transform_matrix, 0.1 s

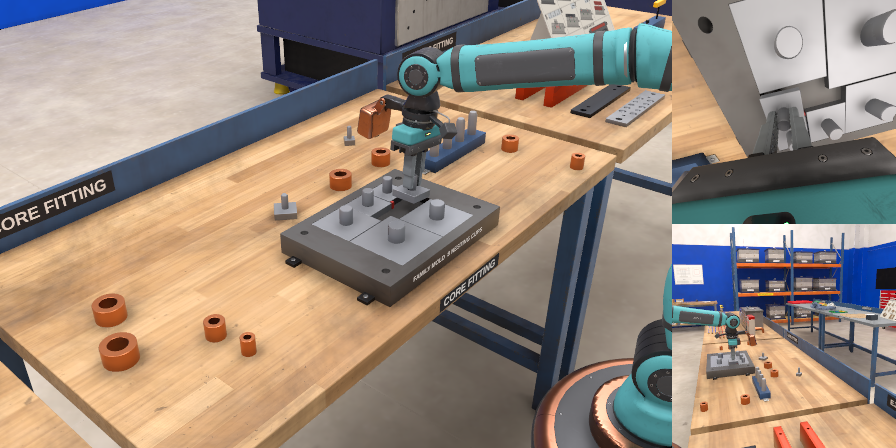R 587 172 948, 0 12 -99, 2 99 12, 17. Camera -150 1231 1619, 57 -64 -51, -75 -66 -2
matrix: -1.000 0.017 0.002 0.587 0.017 0.993 0.115 0.172 0.000 0.115 -0.993 0.948; gripper: 0.017

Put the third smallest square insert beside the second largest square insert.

matrix: -1.000 0.016 0.001 0.587 0.016 0.993 0.116 0.172 0.000 0.116 -0.993 0.944; gripper: 0.000
